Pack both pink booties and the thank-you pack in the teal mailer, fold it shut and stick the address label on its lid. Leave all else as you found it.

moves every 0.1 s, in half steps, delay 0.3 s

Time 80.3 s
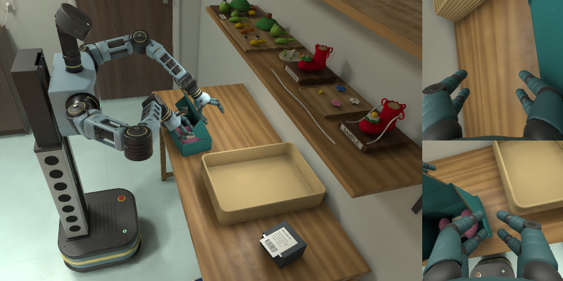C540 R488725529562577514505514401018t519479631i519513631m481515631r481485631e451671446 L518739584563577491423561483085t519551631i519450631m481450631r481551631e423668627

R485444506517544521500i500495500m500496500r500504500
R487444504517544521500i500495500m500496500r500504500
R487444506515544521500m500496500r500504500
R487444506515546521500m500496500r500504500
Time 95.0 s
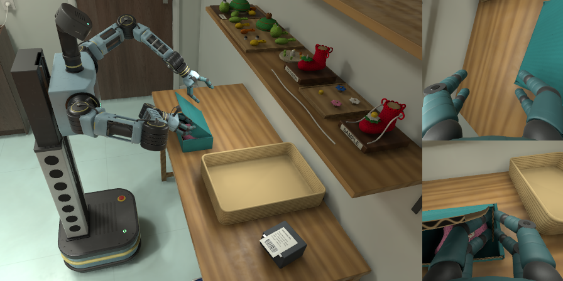C540 R490735548584550521521507402000t519494631i519508631m481507632r481494631e461681467 L508722602565576494430557457084t519550631i519450631m481449631r481550631e411659641

L517568442512518500500
L492568462506510499500
L481558479
Rt500509496i500488495m500485493r500512495 L480546489
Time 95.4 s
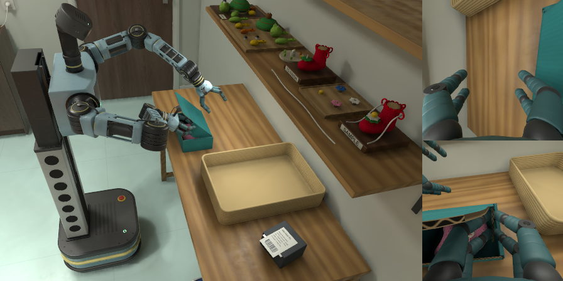C540 R490735548584550522521507402000t519494631i519508631m481507632r481494631e461681467 L521729588563577492423561479084t519550631i519450631m481449631r481550631e422665627

Rt500503499i500496499m500495498r500504499 L485528494
Rt500499500i500501500m500501500r500499500
Rt500497500i500503500m500503500r500497500 L494506499
Rt500495500i500505500m500505500r500495500
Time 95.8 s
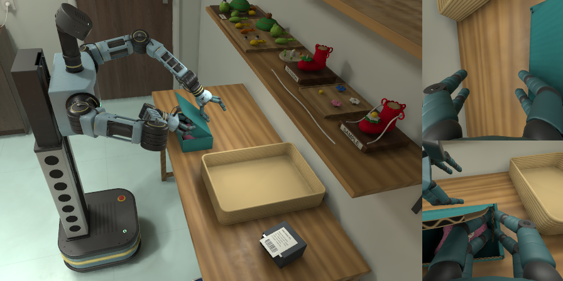C540 R490735548584550522521507402000t519494631i519508631m481507632r481493631e461681466 L519738585563577492423561482084t519550631i519450631m481449631r481550631e423668627

R500500500t500485499i500515499m500513498r500486499
Rt500487499i500512500m500514498r500488499
Rt500492500i500507500m500512498 Lt500502500
Rt500498500m500503500 Lr500501499
